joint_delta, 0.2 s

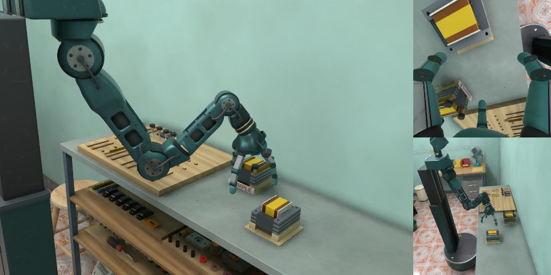R joints 27 24 112 -12 -96 -168, 471 -225 129, 2 -2 -100, -71 70 -3, 144, tips 0 -80 153, 69 40 152, -70 40 152. Torso joints 704. Base. Camera -315 -943 665, 61 71 -36, 77 -64 5

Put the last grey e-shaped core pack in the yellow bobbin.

R418468548485478513499t500499500i500500500m500499500 B500500500
